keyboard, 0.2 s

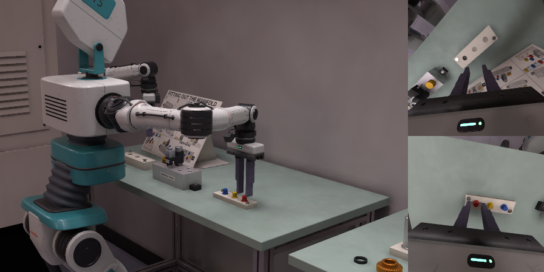R 133 591 1805, 0 100 0, -63 0 78, 32. L -223 505 2312, 0 100 0, -11 0 99, 38. Base. Camera 1462, 0 22 98, 100 0 0

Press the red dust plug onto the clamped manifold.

R> f15
